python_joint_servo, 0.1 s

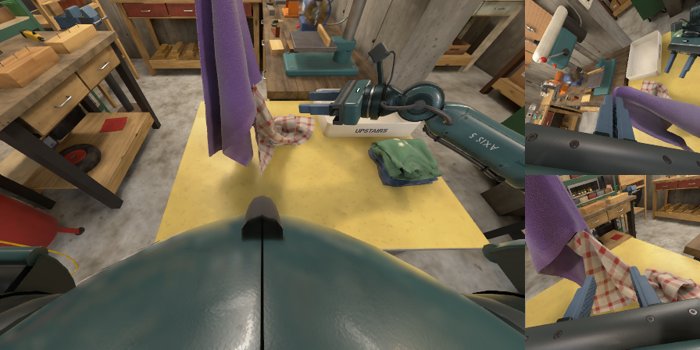R joints 51 60 -51 117 -87 31 -19, 501 -115 1073, 50 81 -32, 85 -53 0, 50. L joints 118 46 -72 98 -79 64 -46, 497 90 1371, 61 -64 -47, -61 -1 -79, 3. Torso joints 406. Base. Head 0 54. Camera 102 0 1323, 58 0 -81, 0 -100 0
right.servo_j([0.893, 1.055, -0.895, 2.038, -1.514, 0.547, -0.326])
right.gripper.move(0.050)
left.servo_j([2.068, 0.797, -1.251, 1.715, -1.379, 1.109, -0.795])
left.gripper.move(0.003)
torso.move(0.406)
base.move(0.000, 0.000, 0.000)
head.move(-0.001, 0.948)

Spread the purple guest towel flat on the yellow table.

right.servo_j([0.887, 1.010, -0.881, 1.992, -1.421, 0.575, -0.439])
right.gripper.move(0.058)
left.servo_j([2.068, 0.797, -1.250, 1.714, -1.378, 1.109, -0.795])
left.gripper.move(0.000)
head.move(-0.001, 0.947)
